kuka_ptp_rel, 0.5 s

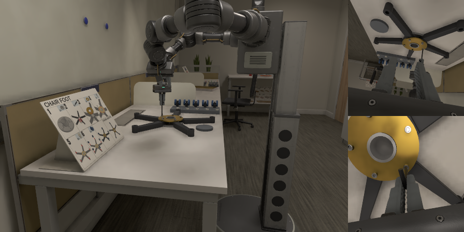R joints 95 9 -130 76 -52 13 -146, 588 -151 131, 0 0 -100, 81 59 0, 5. L joints 100 67 -107 116 -44 28 57, 450 267 306, 0 -71 -71, 100 0 0, 30. Torso joints 797. Base. Camera 142 1365 429, 23 -94 -24, -97 -24 0

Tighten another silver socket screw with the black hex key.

R: PTP_REL {A1 -3.41, A2 1.80, A3 7.92, A4 -2.49, A5 -6.94, A6 -3.43, A7 31.19}
R: GRIP(0.0)
